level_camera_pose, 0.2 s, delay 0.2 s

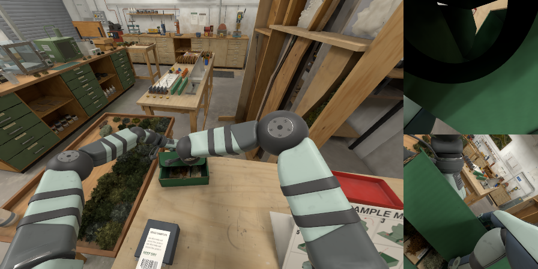R -53 512 393, 0 99 11, -6 -11 99, 64, tips 12 1 104, 18 77 105, 3 77 105, -10 76 102. L -139 594 486, 5 98 19, -97 9 -23, 0, tips 13 -37 104, 18 -44 105, 4 -41 105, -10 -42 102. Base. Head 0 43. Camera 664, 0 68 73, 100 0 0
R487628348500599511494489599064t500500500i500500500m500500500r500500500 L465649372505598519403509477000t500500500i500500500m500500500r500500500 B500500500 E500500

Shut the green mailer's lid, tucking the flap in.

R487631349500600509494492599063t500501500i500501500 L465648372t502487495i499508497m500504498r500499500
